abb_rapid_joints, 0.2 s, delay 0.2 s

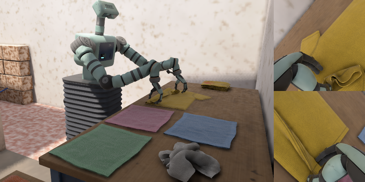R joints 51 18 -16 81 78 -137 80, 542 -152 829, -49 1 -87, 87 -1 -49, 35, tips 13 16 105, 18 63 105, 4 62 105. L joints 55 22 -23 74 57 -102 61, 622 156 828, -20 0 -98, -98 1 20, 35, tips 13 -16 104, 18 -63 105, 3 -63 105. Torso joints 220. Base. Camera 1011 -1364 1214, -42 87 -25, 90 43 1
T_ROB_R: MoveAbsJ [50.9,17.8,-16.0,80.7,77.9,-136.7,80.0], vmax, fine, tool0;
T_ROB_R: g_MoveTo 34.5;
T_ROB_R: Set_thumb [12.7,15.6,104.7];
T_ROB_R: Set_index [17.7,63.1,105.2];
T_ROB_R: Set_middle [3.5,62.3,105.1];
T_ROB_L: MoveAbsJ [54.7,22.3,-22.9,73.8,57.1,-102.1,60.6], vmax, fine, tool0;
T_ROB_L: g_MoveTo 34.6;
T_ROB_L: Set_thumb [13.0,-15.5,104.4];
T_ROB_L: Set_index [17.5,-62.7,105.0];
T_ROB_L: Set_middle [3.3,-62.9,105.0];
Set_torso [220.3];
Set_base [0.0,0.0,0.0];

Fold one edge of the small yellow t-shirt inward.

T_ROB_R: MoveAbsJ [48.6,19.5,-18.0,85.4,66.3,-123.5,73.0], vmax, fine, tool0;
T_ROB_R: g_MoveTo 34.4;
T_ROB_R: Set_thumb [12.7,15.0,104.5];
T_ROB_R: Set_index [17.4,63.9,104.9];
T_ROB_R: Set_middle [3.5,62.3,105.2];
T_ROB_L: MoveAbsJ [55.1,22.7,-23.9,72.3,52.0,-93.9,57.6], vmax, fine, tool0;
T_ROB_L: g_MoveTo 34.8;
T_ROB_L: Set_thumb [12.9,-15.6,104.4];
T_ROB_L: Set_index [17.8,-62.1,105.0];
T_ROB_L: Set_middle [3.2,-63.6,105.1];
Set_base [-0.2,0.0,0.0];
